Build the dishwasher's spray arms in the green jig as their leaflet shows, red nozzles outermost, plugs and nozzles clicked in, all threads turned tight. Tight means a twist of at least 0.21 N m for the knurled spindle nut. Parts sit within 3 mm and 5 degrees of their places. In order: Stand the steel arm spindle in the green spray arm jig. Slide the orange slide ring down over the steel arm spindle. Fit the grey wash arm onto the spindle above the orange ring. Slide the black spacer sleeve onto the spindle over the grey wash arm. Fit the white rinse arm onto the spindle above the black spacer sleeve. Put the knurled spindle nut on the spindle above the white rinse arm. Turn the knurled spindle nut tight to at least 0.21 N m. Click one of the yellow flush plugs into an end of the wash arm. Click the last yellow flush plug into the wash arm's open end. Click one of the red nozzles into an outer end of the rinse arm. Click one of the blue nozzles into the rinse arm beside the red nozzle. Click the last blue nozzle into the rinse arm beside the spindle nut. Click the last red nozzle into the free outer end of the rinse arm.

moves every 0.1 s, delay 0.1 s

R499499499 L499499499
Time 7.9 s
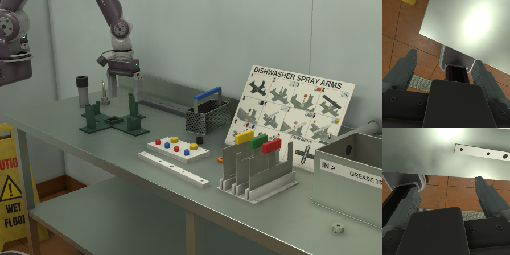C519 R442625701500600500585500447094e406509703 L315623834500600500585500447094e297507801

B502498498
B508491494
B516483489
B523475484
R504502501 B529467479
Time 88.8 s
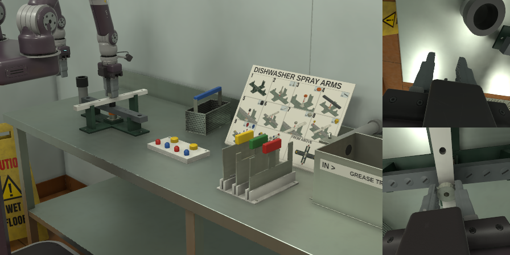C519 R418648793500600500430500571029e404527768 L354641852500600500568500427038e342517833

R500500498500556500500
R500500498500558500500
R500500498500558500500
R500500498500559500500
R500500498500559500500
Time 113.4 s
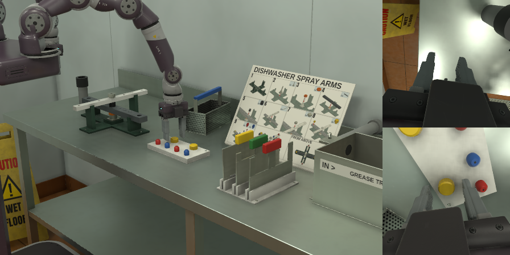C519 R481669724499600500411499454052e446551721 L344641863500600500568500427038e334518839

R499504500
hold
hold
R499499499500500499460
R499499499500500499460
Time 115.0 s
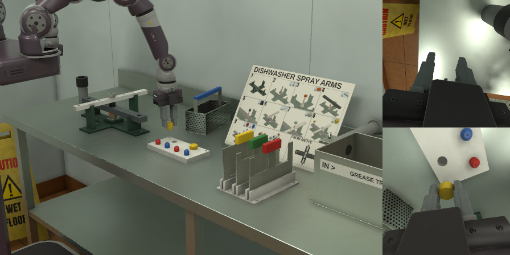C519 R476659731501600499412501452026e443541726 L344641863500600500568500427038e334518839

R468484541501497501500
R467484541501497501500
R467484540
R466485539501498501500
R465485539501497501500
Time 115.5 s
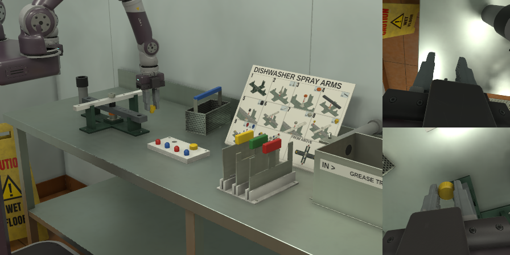C519 R460650753501600499415500448026e432530741 L344641863500600500568500427038e334518839

R464485538500497501500
R464485537500497501500
R464485537501497501500
R463485537501497501500
R462485537501497501500
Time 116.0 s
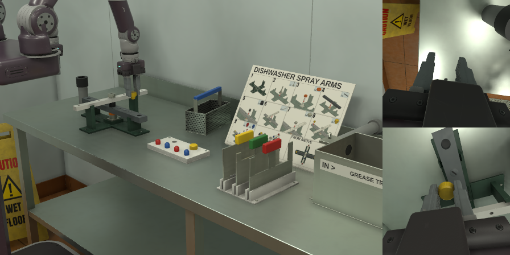C519 R439641776501600499418500442026e418522754 L344641863500600500568500427038e334518839

R462486536501497501500
R462489536501497501500
R461494537501497501500
R461500536500497501500
R461507535500497500500
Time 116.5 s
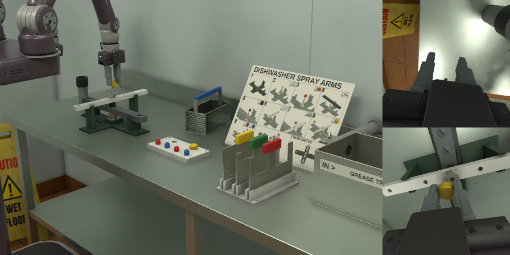C519 R418636797501600499422500438026e402519765 L344641863500600500568500427038e334518839

R461513535501497500500
R462516534501497501500
R463516534501498501500
R464515532502498501500
R467514529502497501500
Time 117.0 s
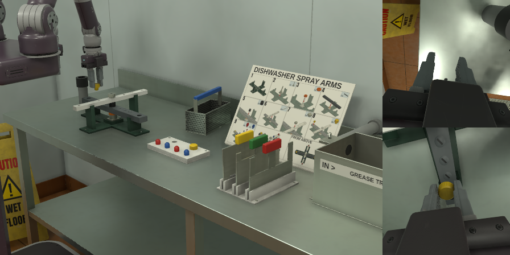C519 R397644816501600498425500434026e389528777 L344641863500600500568500427038e334518839

R475511522
R483507514
R492503507
R497501501
R499499499500499500500
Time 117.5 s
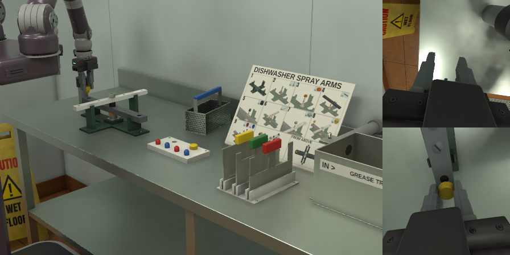C519 R388648825500600500426500432026e382536783 L344641863500600500568500427038e334518839

R500499499
R500499499500500500500
R501500499
R502506500
R503512501
R502512500
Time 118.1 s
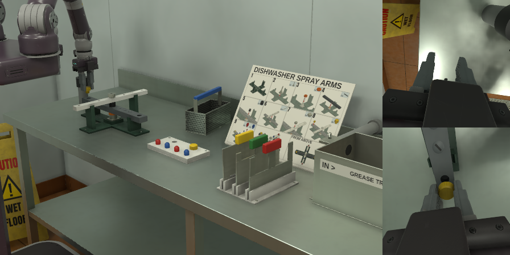C519 R388649825500600499427500432026e382537783 L344641863500600500568500427038e334518839

R501509499
R500506499
R500505499
R500504499
R500504499
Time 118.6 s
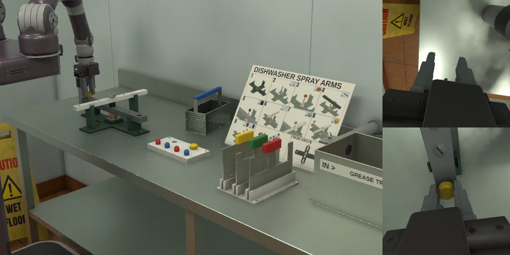C519 R389655826500600499427500432026e382542785 L344641863500600500568500427038e334518839

R500506499
R500507499
R500506499
R500507499
hold
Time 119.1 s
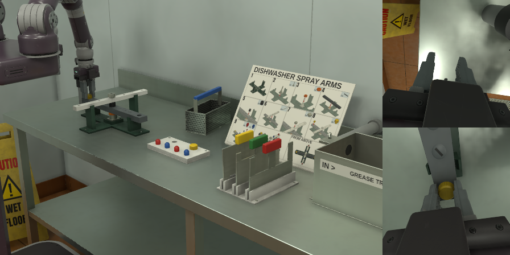C519 R388657826500600500427500432026e382544785 L344641863500600500568500427038e334518839

hold
R501502499
R501497499
R500496499
hold
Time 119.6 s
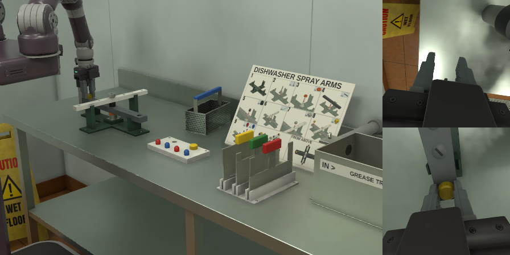C519 R388657826500600500427500432026e382544785 L344641863500600500568500427038e334519839

hold
hold
R500497499500500500514
hold
hold
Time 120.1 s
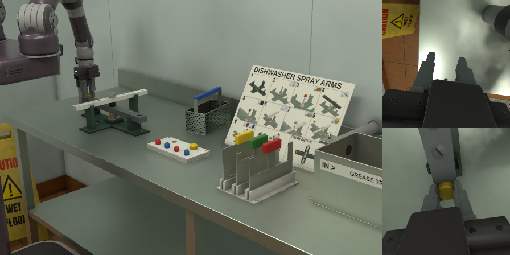C519 R388657826500600500427500432037e382544785 L344641863500600500568500427038e334518839

R500500498
R501498498500500500512
R503487496
R507476492
R516471483500499500500
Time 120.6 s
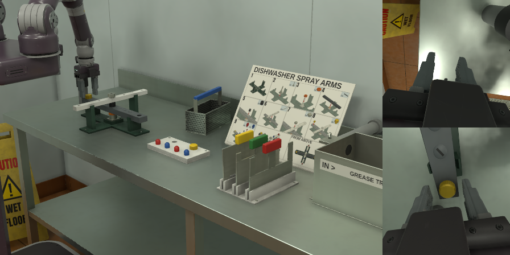C519 R389654825500600500427500432052e383541784 L344641863500600500568500427038e334518839

R526472474500498500500
R533477469500498500500
R537484465499498499500
R538488464499498499500
R538490463499498500500
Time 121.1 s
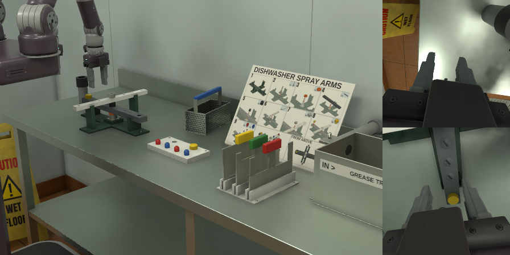C519 R401642814500600501429500430052e392526775 L344641863500600500568500427038e334518839

R538492462499497500500
R539496462499497499500
R538500462499498499500
R538504461500498499500
R537507460499497500500
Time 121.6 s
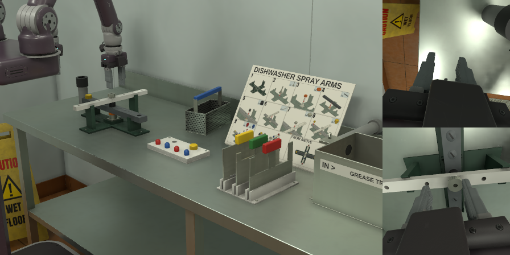C519 R424638792500600500432500427052e406521764 L344641863500600500568500427038e334518839

R537508461499497499500
R536509461499498499500
R535510460500498499500
R535510460500497499500
R535510460
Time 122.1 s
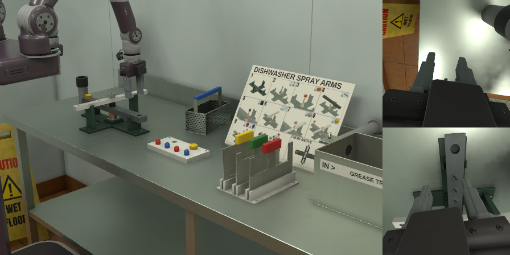C519 R444643771500600501436500423052e421524752 L344641863500600500568500427038e334518839

R535510459499498499500
R534510459499497499500
R534510459
R534510459499498499500
R533510459499497499500
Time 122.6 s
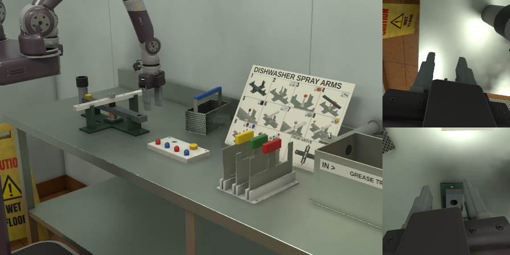C519 R463649749500600501439500421052e434530738 L344641863500600500568500427038e334518839

R532510459
R532509458500498499500
R532510458500497499500
R532510458499497499500
R531510458499498499500
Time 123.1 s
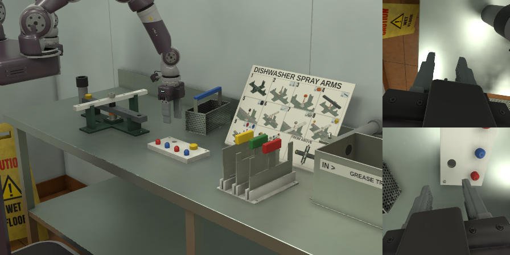C519 R481654727500600501443501418052e443539722 L344641863500600500568500427038e334518839

R529509460499498499500
R526508464499498499500
R520506473
R513504482500499499500
R506502490
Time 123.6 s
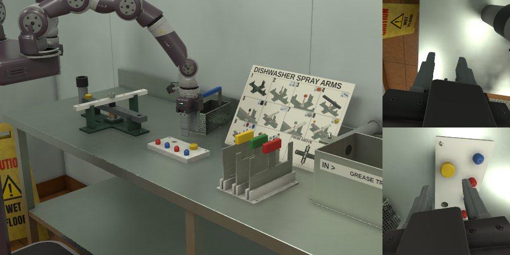C519 R496659708500600500446500416052e449551710 L344640863500600500568500427038e334518839

hold
hold
hold
hold
hold
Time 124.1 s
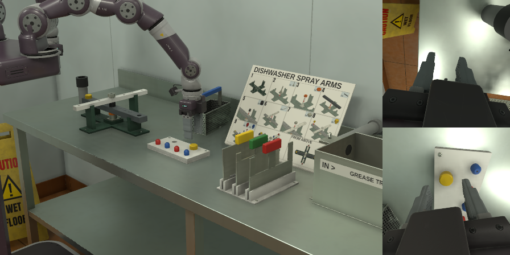C519 R498660705500600500446501416052e449553708 L344641863500600500568500427038e334518839

R499499501
hold
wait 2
R499506500
R498514500
R498519500499500501500
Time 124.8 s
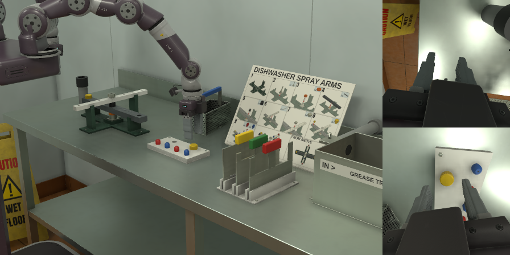C519 R498661705500600500446501416052e449554708 L344641863500600500568500427038e334518839

R499519500
R499516500
R498511500
R499505500
hold
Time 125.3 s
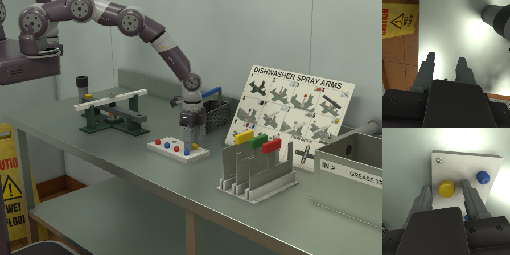C519 R497671705499600499446499416052e450563709 L344641863500600500568500427038e334518839

hold
R499498500500499499460
R499499500500499499460
R499499500500500500460
R498499500500500500474
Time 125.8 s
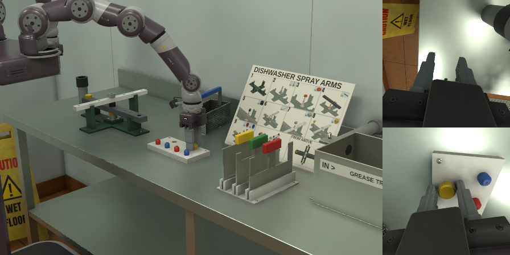C519 R498671705500600499447500415026e450564709 L344641863500600500568500427038e334518839

R499499500500500500500
hold
R498497500
R498488500
R496477503
R488471512500497500500
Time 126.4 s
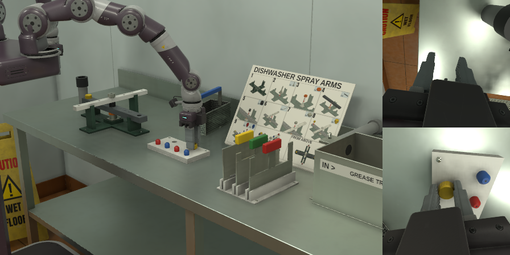C519 R497669706500600499447500415026e450561709 L344641863500600500568500427038e334518839

R479472522500494501500
R472478530500492501500
R468485534501490501500
R467489536501490501500
R467489536500490501500
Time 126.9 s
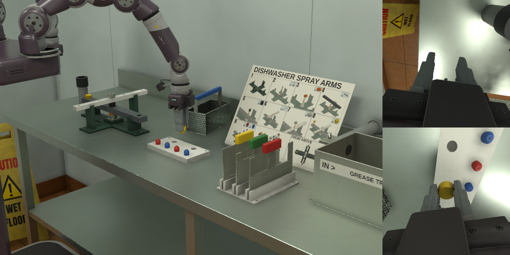C519 R486657718500600499457500410026e445544717 L344641863500600500568500427038e334518839

R466489536500490501500
R466490536501490501500
R466490536501490501500
R466489536500490500500
R466490536500490500500
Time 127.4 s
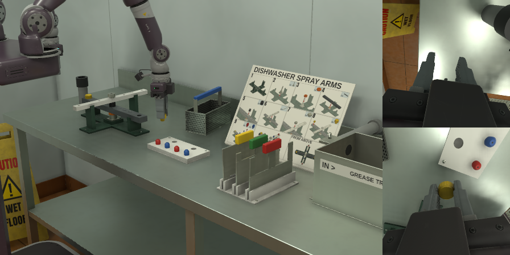C519 R468652738500600499475500403026e438533731 L344641863500600500568500427038e334518839

R467490536501491501500
R469492533501491501500
R472494529501492501500
R477496523501494501500
R485497516500495501500
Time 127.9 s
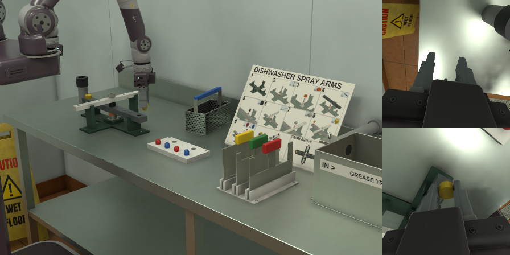C519 R453648755501600499491499400026e427526744 L344641863500600500568500427038e334518839

R492498508
hold
R499499499501500500500
hold
hold
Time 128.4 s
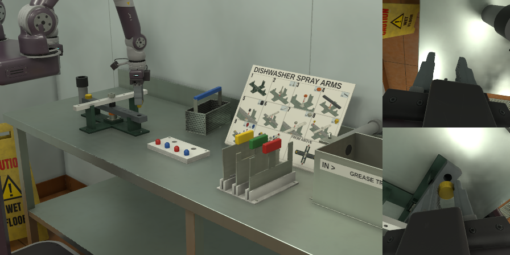C519 R447647761500600500496500400026e425526747 L344641863500600500568500427038e334518839

R500508499
R499516498
R499517497
R499513498
R499509499
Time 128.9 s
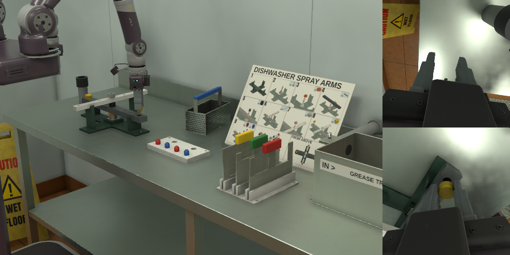C519 R447652761499600500496500400026e427530748 L344641863500600500568500427038e334518839

R499506499
R499504499
R499504499
R499506499
R500508499
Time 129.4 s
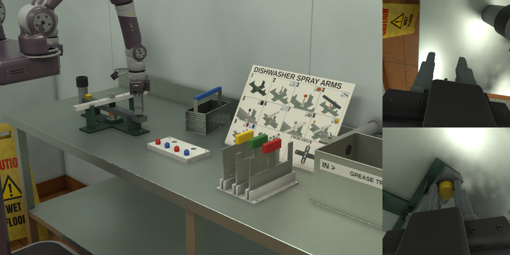C519 R447656761500600500496500400026e428534749 L344641863500600500568500427038e334518839

R500507499
R500508499
R500509499
R500508499
R500504499
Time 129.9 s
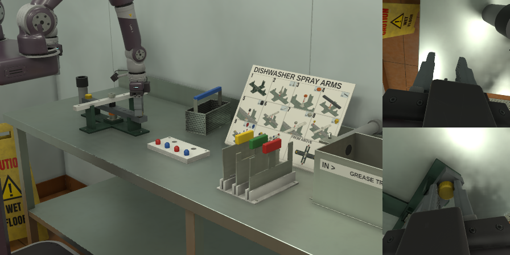C519 R447657761500600500496500400026e428535749 L344641863500600500568500427038e334519839

R500499499
R499498499
hold
hold
hold
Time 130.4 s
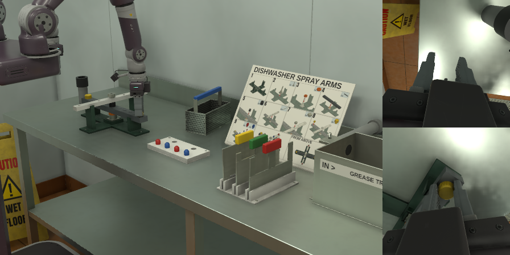C519 R447657761500600500497500400026e428534749 L344641863500600500568500427038e334518839

hold
R500499499
R500499499500500500514
hold
hold
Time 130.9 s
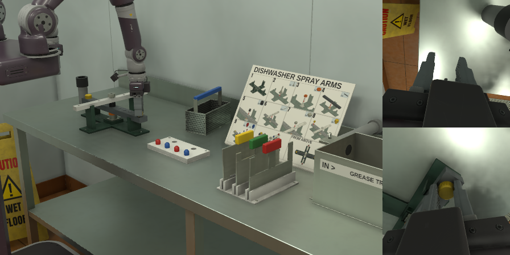C519 R447657761500600500496500400037e428534749 L344641863500600500568500427038e334518839

hold
R500494497
R502484494500502500500
R507480484500506500500
R513484471500511500500
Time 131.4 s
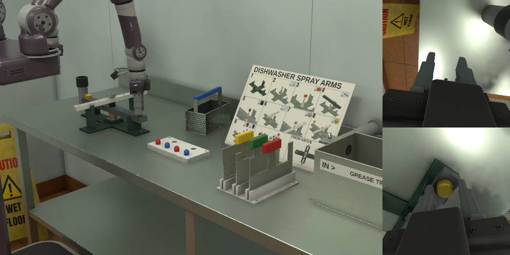C519 R447655760500600500496500400040e428531747 L344641863500600500568500427038e334518839

R518494461500514501500
R520505456500515501500
R520511455500516500500
R519513456499516499500
R519513458499515499500
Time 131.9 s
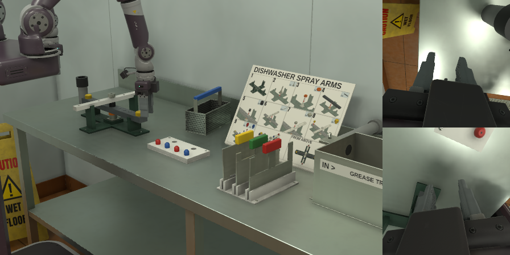C519 R457653739499600501470500405040e434530732 L344641863500600500568500427038e334518839

R518513461499514500500
R514511467499512500500
R510507475499508499500
R506504485500505499500
R502502494
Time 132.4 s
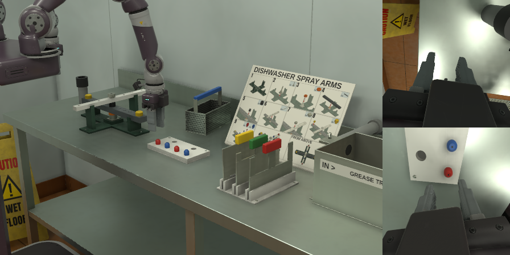C519 R466659721499600500449500414040e440537719 L344641863500600500568500427038e334518839

R499500498
hold
hold
R499508500
R498516500499500500500
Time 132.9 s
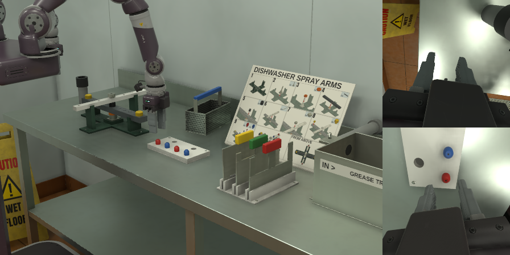C519 R466659719500600500447500415040e441538717 L344641863500600500568500427038e334518839

R499520500
R499520500
R499517500500500499500
R499512499
R499506499
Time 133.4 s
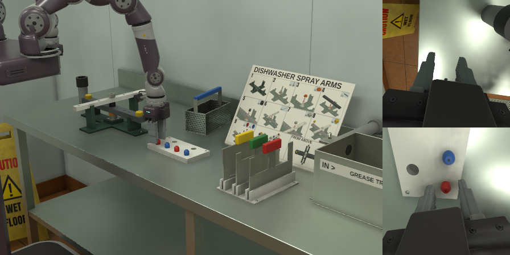C519 R466670719499600499447499415040e443547718 L344641863500600500568500427038e334518839

hold
R499499500
R499499500500500500460
hold
hold
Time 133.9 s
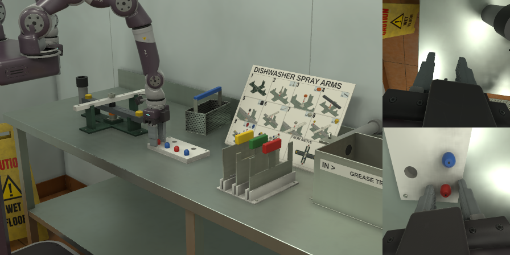C519 R466672719500600499447499415039e444549718 L344641863500600500568500427038e334518839

hold
hold
hold
R499497500
R499487501
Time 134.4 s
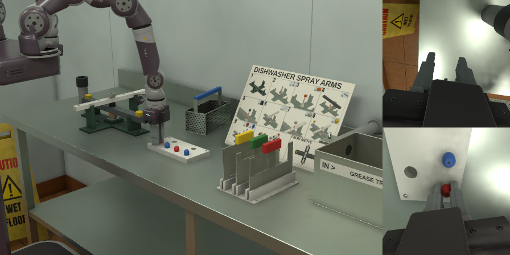C519 R466672719500600499447499415016e444549718 L344641863500600500568500427038e334518839

R499476505
R500471518
R499473533
R497479544 L499500500
R495485549
